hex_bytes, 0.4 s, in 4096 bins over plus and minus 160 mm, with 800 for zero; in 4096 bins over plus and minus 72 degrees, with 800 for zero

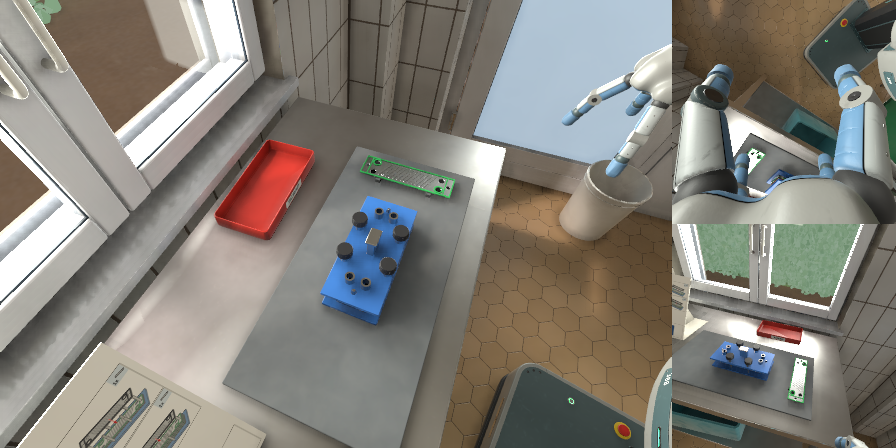R 504 439 502, 0 100 0, -55 0 -83, 160, tips 0 -93 158, 93 0 158, 0 93 158, -93 0 158. Base. Camera 1570, -1 81 59, 100 2 0

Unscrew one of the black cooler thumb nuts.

800800800800800800000800800800800800800800800800800800800BFF815847
